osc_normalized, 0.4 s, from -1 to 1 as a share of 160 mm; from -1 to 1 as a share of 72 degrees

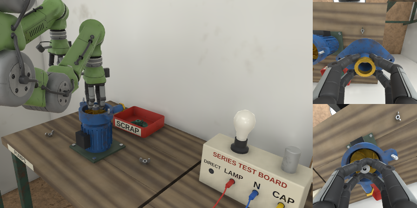R 445 0 173, 0 0 -100, 45 89 0, 0, tips 19 0 142, 18 7 147, -18 4 144, -18 -4 147. L 463 218 230, 1 -2 -100, 5 100 -2, 19, tips 20 17 146, 18 -18 146, -18 -16 146, -18 17 145. Base. Camera -141 -732 576, 73 57 -39, 63 -78 4

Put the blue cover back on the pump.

[0.000, -0.002, -0.003, 0.000, -0.006, -0.660, 1.00, -0.004, -0.030, 0.027, 0.000, 0.020, 0.035, 0.000, 0.023, 0.041, 0.000, -0.022, 0.037, 0.002, 0.001, -0.001, 0.000, 0.000, 0.000, 0.94, 0.000, 0.000, 0.000, 0.000, 0.000, 0.000, 0.000, 0.000, 0.000, 0.000, 0.000, 0.000, 0.000, 0.000, 0.000]
